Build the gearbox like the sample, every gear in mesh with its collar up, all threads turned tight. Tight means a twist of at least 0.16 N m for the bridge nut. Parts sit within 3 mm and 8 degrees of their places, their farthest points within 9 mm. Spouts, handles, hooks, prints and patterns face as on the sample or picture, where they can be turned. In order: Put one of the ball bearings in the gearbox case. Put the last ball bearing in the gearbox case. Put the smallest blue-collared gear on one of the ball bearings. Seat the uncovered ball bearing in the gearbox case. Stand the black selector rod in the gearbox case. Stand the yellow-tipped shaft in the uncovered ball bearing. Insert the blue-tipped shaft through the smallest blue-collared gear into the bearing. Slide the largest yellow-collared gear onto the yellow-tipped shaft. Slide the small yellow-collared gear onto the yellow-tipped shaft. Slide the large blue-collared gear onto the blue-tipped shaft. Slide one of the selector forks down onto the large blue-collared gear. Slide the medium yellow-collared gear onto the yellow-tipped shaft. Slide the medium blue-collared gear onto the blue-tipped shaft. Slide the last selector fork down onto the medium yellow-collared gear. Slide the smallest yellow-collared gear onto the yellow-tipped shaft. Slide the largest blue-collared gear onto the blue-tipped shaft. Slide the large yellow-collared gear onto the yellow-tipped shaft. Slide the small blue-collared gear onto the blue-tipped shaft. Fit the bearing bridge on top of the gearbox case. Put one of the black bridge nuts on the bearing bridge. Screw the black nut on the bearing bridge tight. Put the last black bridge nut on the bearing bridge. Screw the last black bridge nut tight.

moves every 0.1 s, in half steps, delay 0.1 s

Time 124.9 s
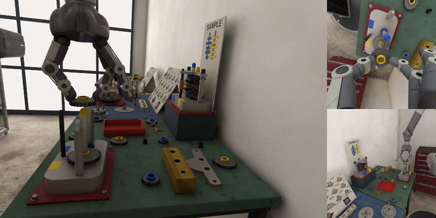C514 R457521356501600500592499540032t500473675i530595676m500529678r470595676e401372374

R500524500
R500524500
R498526502
R500540502
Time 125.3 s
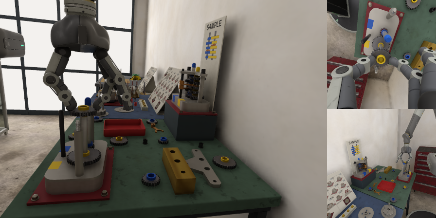C514 R458527356501600500592499540032t500473675i530595676m500529678r470595676e406374372

R500556500
R500572500
R500578500
R500562502
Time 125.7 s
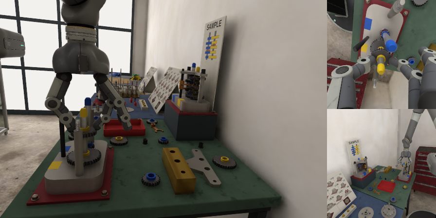C514 R457541356501600501592499540032t500473675i530595676m500529678r470595676e416380368

R500540502
R498522500
R498512500
R500504500
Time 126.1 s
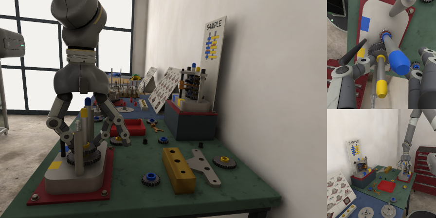C514 R457550357501600500592499540032t500473675i530595676m500529678r470595676e425387365

hold
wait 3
R500500500
hold
hold
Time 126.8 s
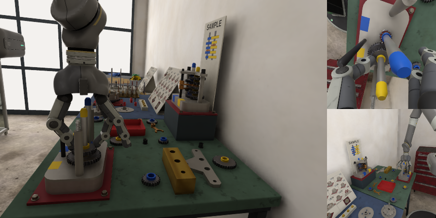C514 R457550357501600500592499540032t500473675i530595676m500529678r470595676e426387365

Rt500511496i500502499m500480493r500503499
Rt500504498i500514492m500489497r500514492
Rt500496500i500524486m500499499r500517491
R500498500t500494500i500522486m500503500r500521487
Rt500493501i500516489r500518487
R498494500r500512490
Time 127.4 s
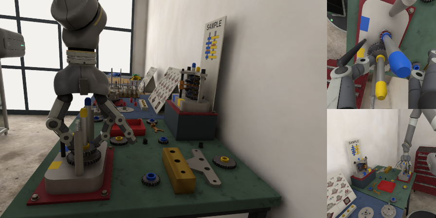C514 R458550357501600500592499540034t500471675i530616664m500528677r470612667e425387365

R500484500t500497501i500509492r500508493
R500470500t500499500i500505496
R498442502i500505496
R500416500i500502498
